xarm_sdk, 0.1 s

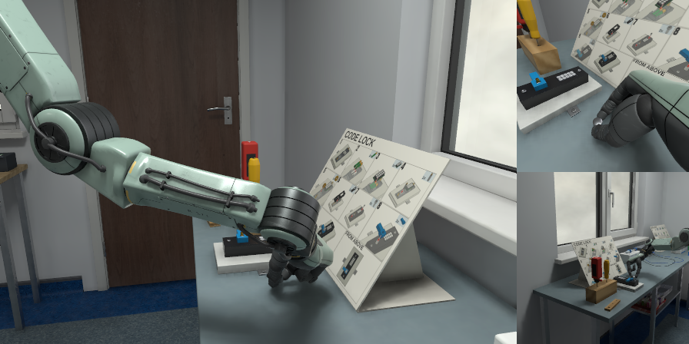R 559 -233 28, -11 50 -86, 98 22 0, 4, tips 20 40 149, 22 71 150, 8 54 77, -14 51 69. Base. Camera 193 -800 398, 47 85 -24, 87 -49 -1
arm.set_servo_cartesian([559.0, -232.7, 27.5, 179.8, -31.1, 102.8])
arm.set_gripper_position(27)
arm.move_thumb(19.8, 39.6, 149.0)
arm.move_index(21.5, 70.9, 150.4)
arm.move_middle(8.5, 53.7, 77.5)
arm.move_ring(-13.5, 51.2, 69.3)
base.move(0.0, 0.0, 0.0)

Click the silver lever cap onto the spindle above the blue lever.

arm.set_servo_cartesian([559.3, -233.2, 23.4, 180.0, -33.2, 101.4])
arm.set_gripper_position(0)
arm.move_thumb(20.9, 46.5, 147.4)
arm.move_index(22.3, 65.2, 148.6)
arm.move_middle(8.4, 53.7, 77.3)
arm.move_ring(-13.5, 50.8, 69.3)
